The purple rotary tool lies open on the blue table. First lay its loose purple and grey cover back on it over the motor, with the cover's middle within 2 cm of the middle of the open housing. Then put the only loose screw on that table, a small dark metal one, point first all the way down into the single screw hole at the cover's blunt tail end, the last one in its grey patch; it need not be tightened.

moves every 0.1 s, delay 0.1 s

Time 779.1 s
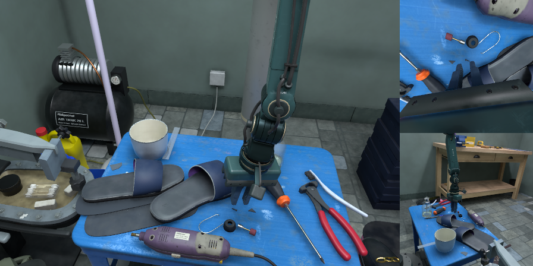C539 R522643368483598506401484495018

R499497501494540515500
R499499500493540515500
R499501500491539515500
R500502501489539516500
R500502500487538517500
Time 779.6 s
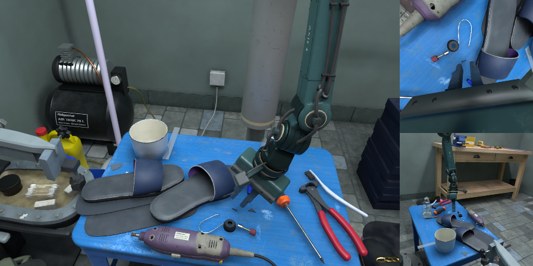C539 R522642368464592514433464565018

R499502500486537517500
R499502500484536518500
R500502500483535519500
R500502500482533518500
R500501500482531517500
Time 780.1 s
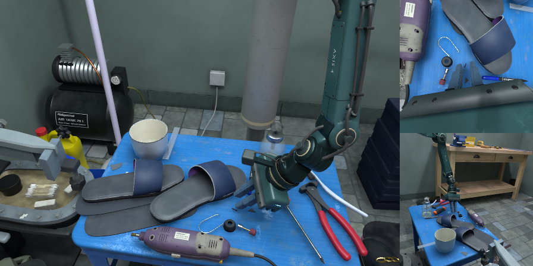C539 R522643368444580521509481598018

R500501500485524514500
R500501500490516510500
R500501500495508506500
R500500500498502502500
hold
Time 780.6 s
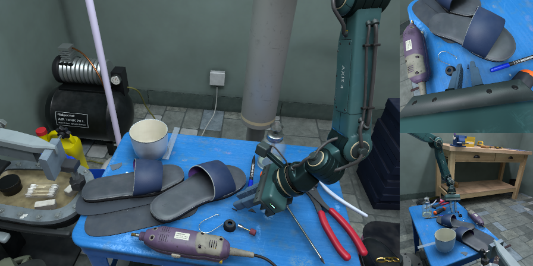C539 R522643368437574524536500593018

hold
hold
R498502501500507500500
R496504502500513499500
R495505503500515500500
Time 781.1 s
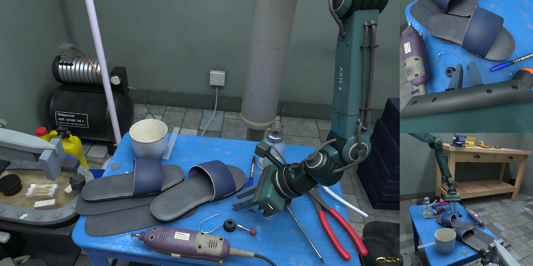C539 R521644369439574528542500591018

R496505503500513500500
R498508502500508500500
R499511500
R500510500
R500508500
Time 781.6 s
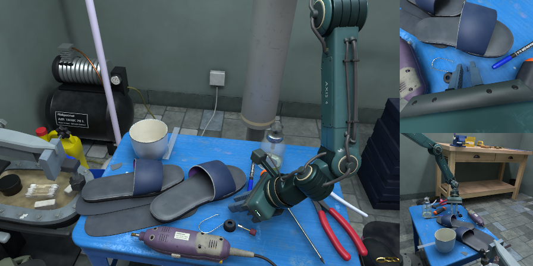C539 R520648370444574537556500583018

R500506500
R500504500
R500502500
hold
R500501500500500500489
hold
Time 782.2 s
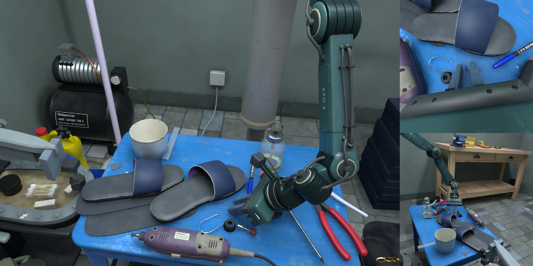C539 R520650370444574537556500583018

hold
hold
hold
hold
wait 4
R499495499496501500500
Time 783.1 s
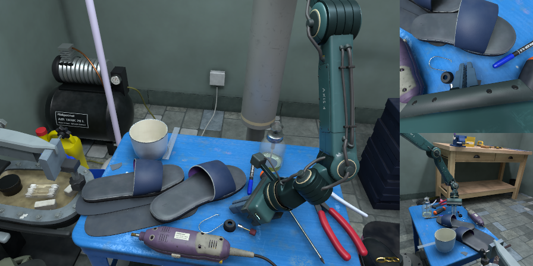C539 R520650370444574537556500583005

R499489499493502499500
R499485499491503499500
R500484499489505498500
R500481497485507497500
R499479496483508496500
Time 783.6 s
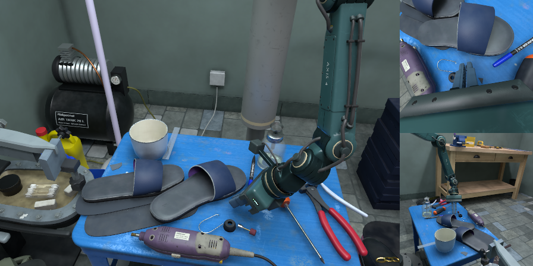C539 R519644369448581528561512579005

R498480495480509495500
R496484491475513493500
R495488486469517490500
R494493482468518488500
R494496481468518486500
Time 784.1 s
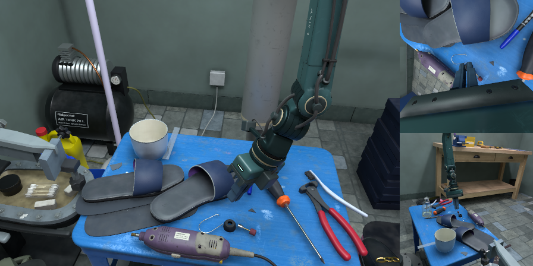C539 R518635364462593497580534550005

R493498480469518483500
R493498479470518481500
R493499480472517480500
R494500482474515480500
R494501483477513481500
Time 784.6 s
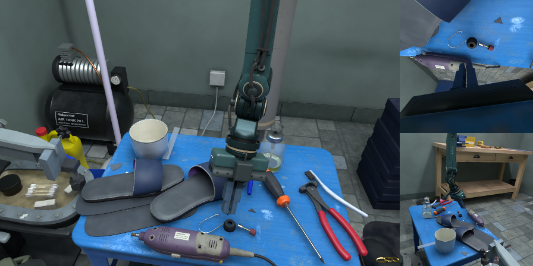C539 R514634353485587454598518502005

R494503484481511483500
R496505487487507487500
R497506492492504491500
R499504496495501496500
R500502499498500499500
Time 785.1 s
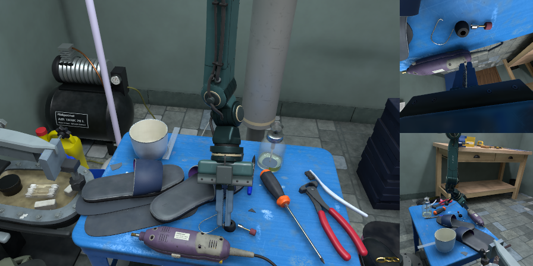C539 R511636347496574433598492484005

hold
hold
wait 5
R499502498499500500500
R498503496497500500500
R498502496496500500500
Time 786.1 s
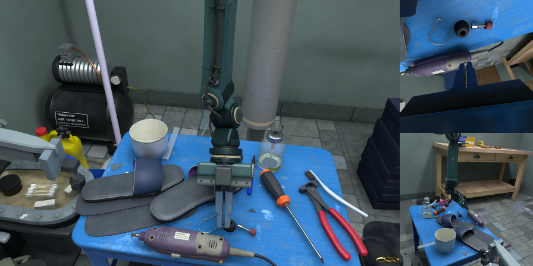C539 R511636346496573432598491485005

R499502497497500500500
hold
R500500499
hold
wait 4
R499501496
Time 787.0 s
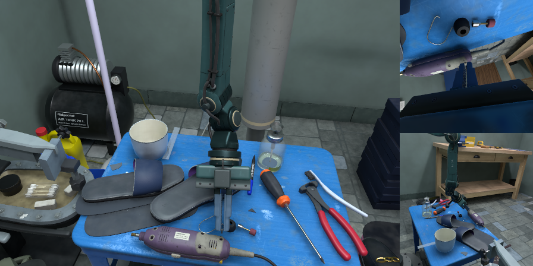C539 R511637345496571430598491485005

R499501494501500499500
R500503496502500499500
R500505498
R500506499
R500506500
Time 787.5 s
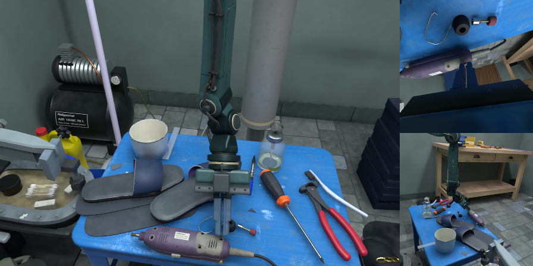C539 R510638343496572431598490485005

hold
hold
hold
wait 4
R500500500501499501500
R500500500503500501500
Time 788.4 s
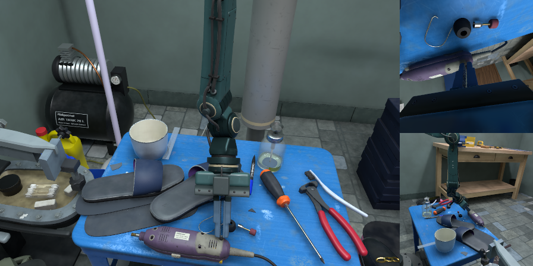C539 R510640343496572431598490485005

hold
R500500500501500501500
hold
hold
hold
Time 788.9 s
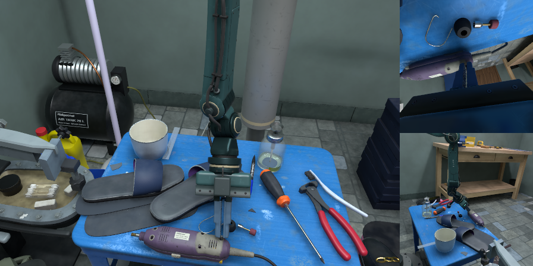C539 R511640343495574433599492485005

hold
hold
R500500501498500499500
R500500501497500498500
hold
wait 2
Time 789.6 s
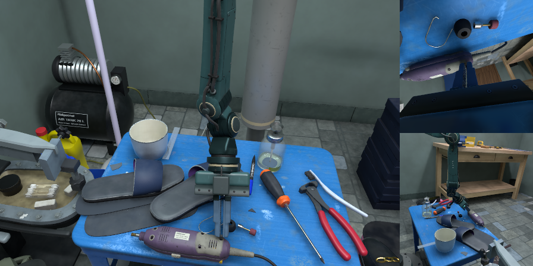C539 R511640343497572431598490485005

hold
hold
hold
hold
R500500500499500500500
R500500500498500500500
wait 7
R500500500499500501500
hold
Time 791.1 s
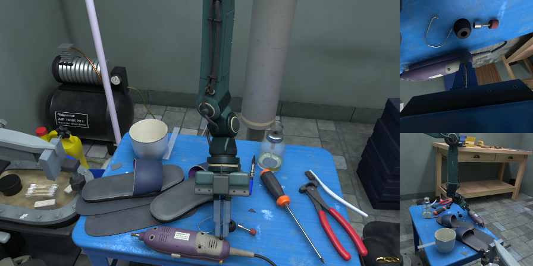C539 R510640343497571430598490485005

R500500500
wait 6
R500500500500500501508
hold
R500500500500500500500
hold
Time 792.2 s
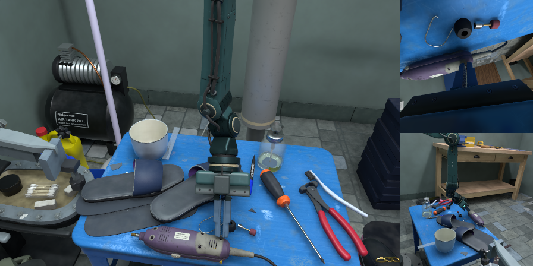C539 R510640343495570429599492485005

hold
hold
hold
hold
R500496500
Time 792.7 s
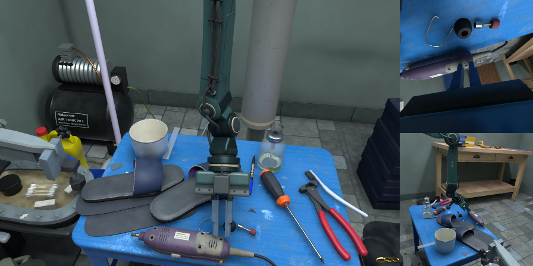C539 R510640343496570429599491485013

R501490501
R502487501503500500512
R503487501508500501500
R504488501512499501527
R505489501515499501500
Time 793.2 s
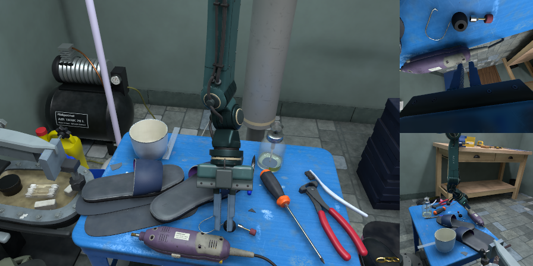C539 R511634344495576435599493485013

R505490501516500502540
R505490501515500502522
R504491501513500501507
R503493501510500501500
R502495501506500501500
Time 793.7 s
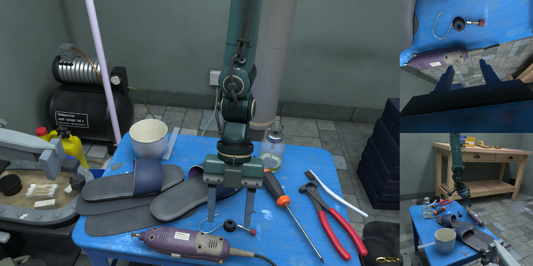C539 R514629344494590457599499485060

hold
R500500500
hold
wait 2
R501509503500499500500
R502517507500498500500
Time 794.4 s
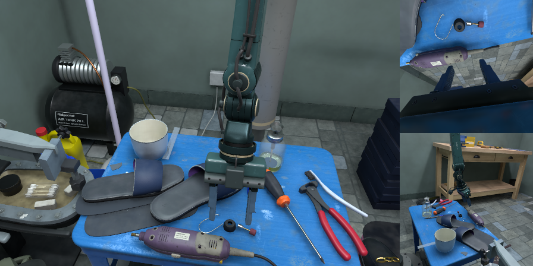C539 R514628345493591460599500485060

R502522510500497500500
R502522511500497500500
R502520510500498500500
R501516508500498500500
R500509504
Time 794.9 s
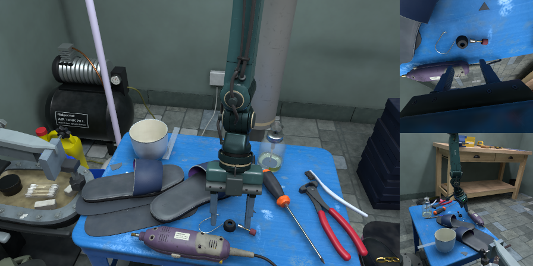C539 R515640350495591460599500489060

hold
hold
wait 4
R501506505501500499500
R502511510503500499500
R502512512504500500500
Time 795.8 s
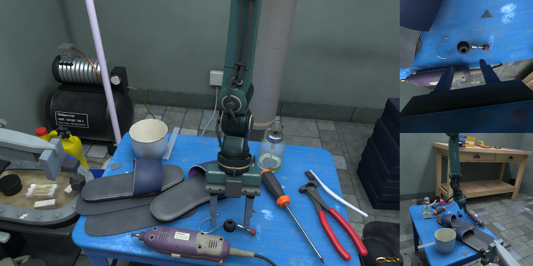C539 R516643352496592461600500490060

R502510509503500500500
R501506505
hold
hold
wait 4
R500487500
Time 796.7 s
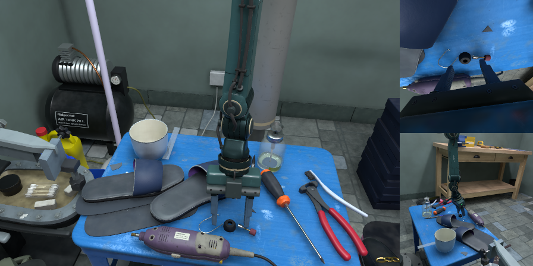C539 R516646355497593464600500490060

R500474500501499500500
R497466498502495502500
R494466497503489504505
R490476494504481507500
R486490493506474509508
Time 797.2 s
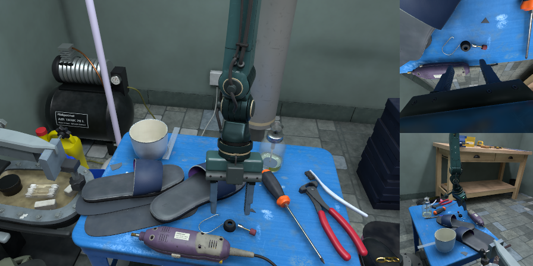C539 R515633354497594466600503498060

R484497492507469509500
R484499491507468508503
R484500491507468508500
R484501492507468508503
R484501492507468507500
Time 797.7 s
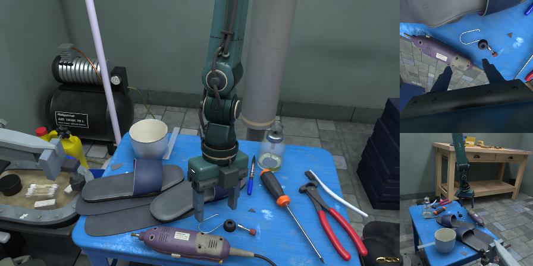C539 R507630350497597476583515553071

R483501492508467506503
R484500492507467505500
R485500492506469504500
R488500494505475503500
R491501496504482502500
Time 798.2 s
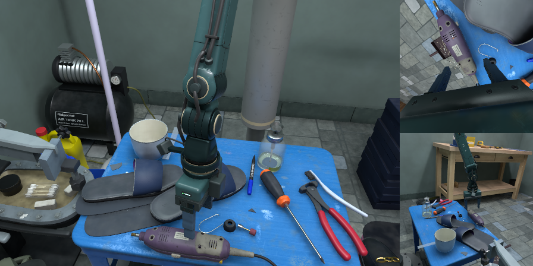C539 R498630346498599488536512592077

R495500498502491501500
hold
hold
R501500500500500500500
hold
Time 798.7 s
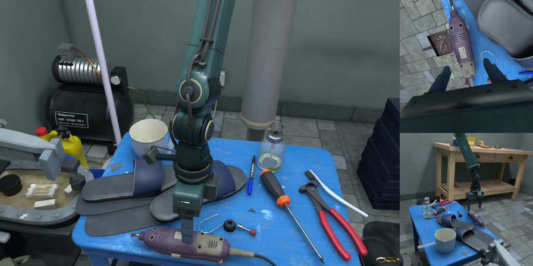C539 R495630345498600491520509598077

hold
hold
R499509497500500500497
R498517495500500500496
R499523496
R499524497
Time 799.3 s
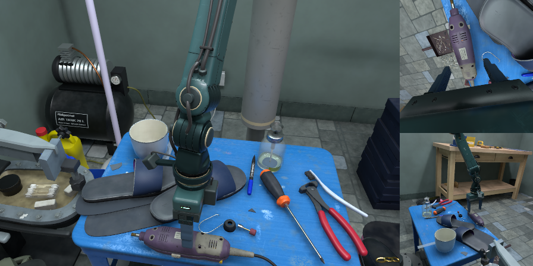C539 R495635343498600492520509598073

R499521499500500500496
R499516499
R500510500499500500496
R500505500
R500501500500500500496
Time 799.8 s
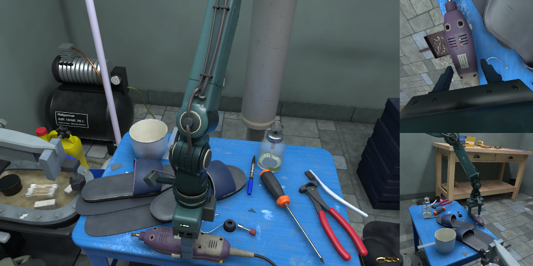C539 R495644343498600491520509598065

R500500500
R500500499500500500497
R500500500
R500500500500500500496
hold
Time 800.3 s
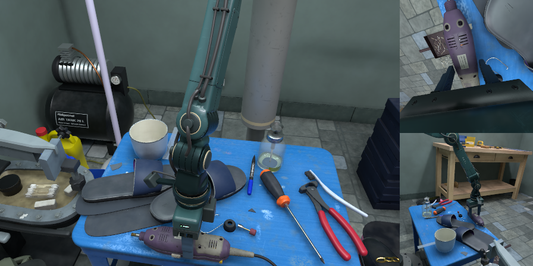C539 R495644343498600491520509598054

R500500500500500500496
hold
R500500500500500500496
hold
hold
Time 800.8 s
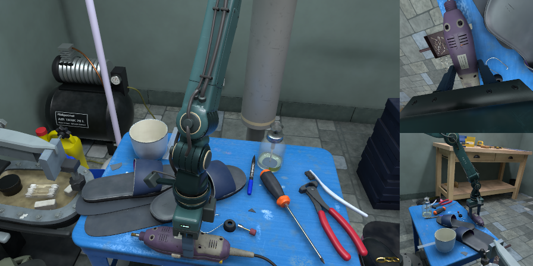C539 R495644343498600491520509598052

hold
hold
R500498500
R500495501
R500493500
R500492500
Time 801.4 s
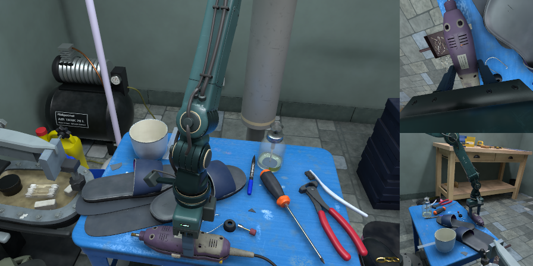C539 R495643343498600491520509598051

R500491500
R500488500
R500488500
R500489500
R500493500
